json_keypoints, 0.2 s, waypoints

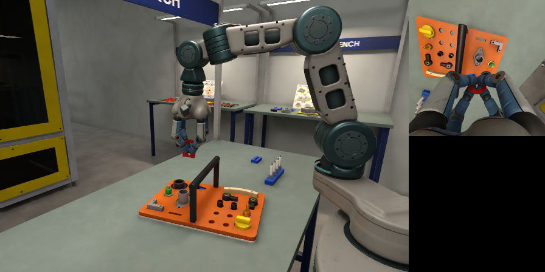R 557 4 194, 10 -5 -99, 94 -31 11, 8, tips 0 -13 156, 13 0 157, 0 14 156, -14 0 156. Base. Camera 131 551 413, 55 -80 -26, -82 -57 1
{"arm": {"points": [545.2, 9.3, 313.5, 543.6, 8.2, 192.7, 569.8, -0.5, 195.6], "thumb": [0.0, -12.9, 156.2], "index": [13.2, 0.0, 156.7], "middle": [0.0, 13.8, 156.4], "ring": [-14.2, 0.0, 156.4]}, "base": [0.0, 0.0, 0.000]}

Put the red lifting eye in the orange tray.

{"arm": {"points": [552.0, 61.8, 294.9, 550.2, 62.1, 174.5, 568.2, 53.6, 175.9], "thumb": [0.0, -0.8, 148.7], "index": [-7.2, 0.0, 144.2], "middle": [0.0, -5.7, 144.3], "ring": [6.1, 0.0, 144.1]}}
